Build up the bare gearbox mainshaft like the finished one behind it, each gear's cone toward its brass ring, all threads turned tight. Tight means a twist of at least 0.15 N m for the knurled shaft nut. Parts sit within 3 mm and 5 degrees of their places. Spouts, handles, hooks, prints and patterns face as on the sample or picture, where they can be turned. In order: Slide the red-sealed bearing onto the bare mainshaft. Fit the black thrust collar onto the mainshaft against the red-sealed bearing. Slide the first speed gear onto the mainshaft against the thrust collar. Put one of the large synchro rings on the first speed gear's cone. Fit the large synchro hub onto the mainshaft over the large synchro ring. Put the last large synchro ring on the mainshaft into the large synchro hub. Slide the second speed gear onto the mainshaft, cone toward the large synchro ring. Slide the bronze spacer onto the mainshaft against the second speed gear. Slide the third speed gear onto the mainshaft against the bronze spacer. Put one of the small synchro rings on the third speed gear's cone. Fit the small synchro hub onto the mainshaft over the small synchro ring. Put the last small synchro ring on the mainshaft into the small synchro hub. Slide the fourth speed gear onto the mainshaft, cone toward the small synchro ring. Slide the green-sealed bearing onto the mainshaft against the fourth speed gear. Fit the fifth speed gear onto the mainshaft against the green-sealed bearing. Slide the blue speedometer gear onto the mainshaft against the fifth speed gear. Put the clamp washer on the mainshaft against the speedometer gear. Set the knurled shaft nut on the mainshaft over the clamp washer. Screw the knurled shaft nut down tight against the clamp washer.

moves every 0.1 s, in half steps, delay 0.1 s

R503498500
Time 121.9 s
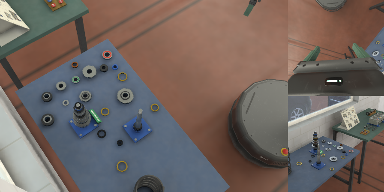C566 R635758473500600500454500411110e706654435

B502501500
B508503500
B515506500
R497502500 B523509500
B530513500
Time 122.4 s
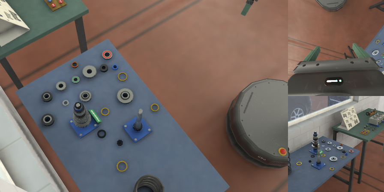C566 R629758473500600500454500411110e700654435

B537515500
B543518500
B548520500
B552522500
B556523501
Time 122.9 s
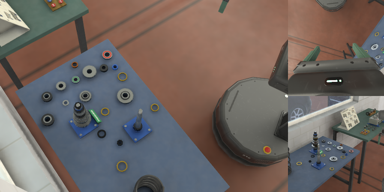C566 R605758475500600500454500411110e680654437

B560524501
B562525500
B564526500
B564526500
B564526500
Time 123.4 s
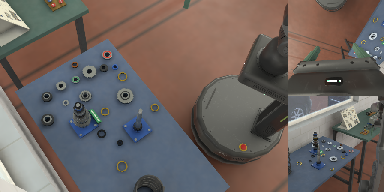C566 R568758479500600500454500411110e644654440

B562526500
B560525501
B557523501
B553521500
R503498500 B548520500
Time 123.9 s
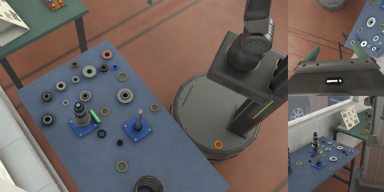C566 R529758482500600500454500411110e601654444

B543518500
B537515500
B531513500
B524510500
B516507500
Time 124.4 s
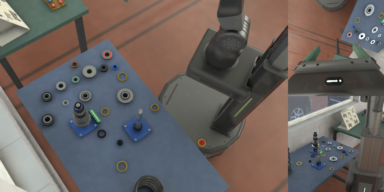C566 R509758484500600500454500411110e582654446

B509503500
hold
hold
hold
hold
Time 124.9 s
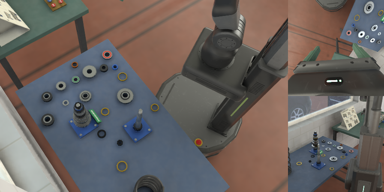C566 R506758484500600500454500411110e577654446

R498510496498504496460
R495524491496510492460
R487542484492518488460
R484556479490524484500
R483564476488528483460
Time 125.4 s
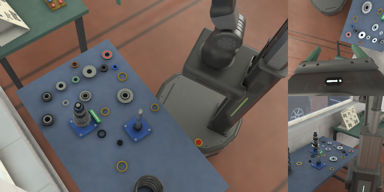C566 R503765482507600495445500417093e571657448

R482564475485528483479
R482562475484526485500
R480562474484526485500
R480562474484528485500
R480562474483528486500
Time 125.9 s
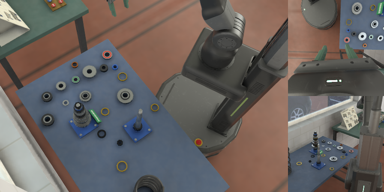C566 R498783475520595478425500434062e551667453

R480560474482528488500
R479560475480528489500
R477562474479528491500
R477562474479528491500
R477560474481526492500
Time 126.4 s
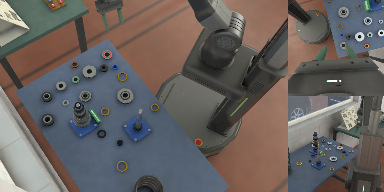C566 R491801467522587455410500456062e535681460

R477560474479526494500
R475566474479528494500
R475574477478528495500
R481584479481522498500
R486590486486516499500
